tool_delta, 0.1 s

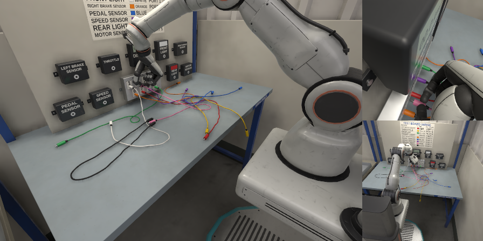R -217 325 889, -46 89 -5, 63 37 68, 0, tips 26 53 154, 26 79 157, 9 65 89, -14 61 79, -32 59 72. Base. Camera 422, -1 52 86, 100 2 0

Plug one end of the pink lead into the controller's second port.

R504500501500500500501t502510495i502491495m500500499r500501499l500501500
